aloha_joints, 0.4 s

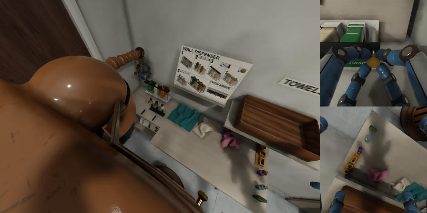R joints 83 74 -70 127 88 -115 -49, 488 -453 468, 0 0 -100, 0 100 0, 195, tips 0 -110 179, 109 0 179, 0 109 179, -109 0 179. L joints 78 76 -93 61 80 -75 -49, 620 813 218, 9 2 -100, -84 54 -7, 20, tips 0 20 178, 20 0 178, 0 -20 178, -20 1 178. Torso joints 510. Base. Head 45 53. Camera 89 54 946, 42 42 -80, 71 -70 0
[1.362, 1.328, -1.627, 1.061, 1.394, -1.308, -0.850, 0.10, 0.000, 0.020, 0.178, 0.020, 0.000, 0.178, 0.000, -0.020, 0.178, -0.020, 0.001, 0.178, 1.447, 1.288, -1.224, 2.213, 1.539, -2.013, -0.862, 1.00, 0.000, -0.110, 0.179, 0.109, 0.000, 0.179, 0.000, 0.109, 0.179, -0.109, 0.000, 0.179, 0.510, 0.000, 0.000, 0.000, 0.790, 0.930]

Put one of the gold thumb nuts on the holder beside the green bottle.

[1.346, 1.326, -1.621, 1.033, 1.394, -1.304, -0.864, 0.03, 0.000, 0.012, 0.174, 0.011, 0.001, 0.173, 0.000, -0.009, 0.173, -0.011, 0.000, 0.173, 1.447, 1.287, -1.224, 2.213, 1.539, -2.013, -0.862, 1.00, 0.000, -0.110, 0.179, 0.109, 0.000, 0.179, 0.000, 0.109, 0.179, -0.109, 0.000, 0.179, 0.510, 0.000, 0.000, -0.001, 0.789, 0.930]
